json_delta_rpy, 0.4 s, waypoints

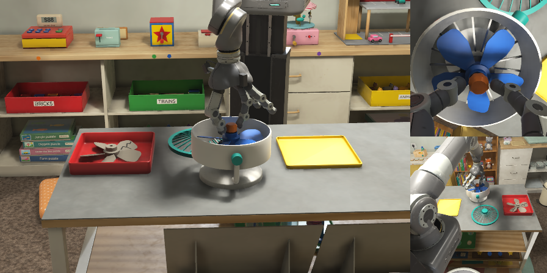R 768 81 159, -4 3 -100, -80 60 5, 37, tips 0 -32 176, 30 124 157, 0 28 178, -30 125 157. Base. Camera 2265 425 747, -89 -25 -38, -27 96 -1

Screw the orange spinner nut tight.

{"arm": {"position": {"x": 0.0, "y": -0.1, "z": 0.0}, "grip": 0.08, "thumb": {"thumb_x": 0.0, "thumb_y": 6.6, "thumb_z": 0.0}, "index": {"index_x": 0.0, "index_y": -0.2, "index_z": 0.5}, "middle": {"middle_x": 0.0, "middle_y": -7.0, "middle_z": -1.3}, "ring": {"ring_x": 0.0, "ring_y": -0.1, "ring_z": 0.1}}, "base": {"forward": 0.1, "left": 0.0, "turn_left": 0.0}}
